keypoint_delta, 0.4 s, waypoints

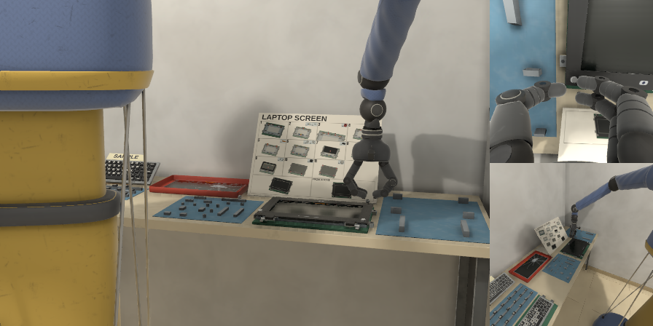R 373 409 1681, 0 100 0, -96 0 27, 15, tips 0 -20 159, 15 18 160, -15 18 160. Base. Camera 442, 0 18 98, 100 0 0

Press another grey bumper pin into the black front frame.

R513502500496500502505500499t500500500i500500500m500500500 B500500500
